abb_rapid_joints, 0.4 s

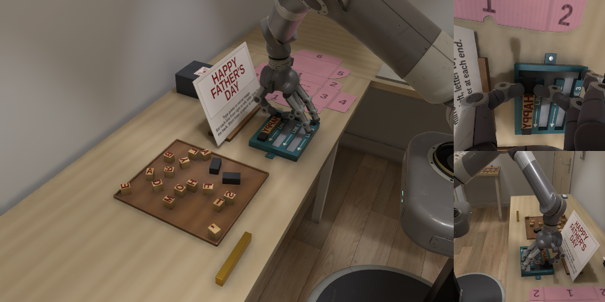R joints -13 51 -56 107 31 59 108, 503 -279 32, -7 -8 -99, -99 14 6, 16, tips 0 -22 158, 30 106 171, 0 18 160, -30 105 171. Torso joints 694. Camera 294 713 697, 28 -73 -63, -93 -36 0
MoveAbsJ [-12.9,51.2,-55.8,106.8,31.0,58.9,107.6], vmax, fine, tool0;
g_MoveTo 16.3;
Set_thumb [0.0,-21.6,158.0];
Set_index [30.3,105.6,170.8];
Set_middle [0.0,17.9,160.3];
Set_ring [-30.3,105.3,171.1];
Set_torso [694.1];

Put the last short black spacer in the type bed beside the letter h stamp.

MoveAbsJ [-13.1,50.9,-56.2,106.7,30.3,59.5,107.7], vmax, fine, tool0;
g_MoveTo 22.6;
Set_thumb [0.0,-25.2,158.0];
Set_index [30.3,105.3,171.0];
Set_middle [0.0,21.6,160.4];
Set_ring [-30.3,105.9,170.3];
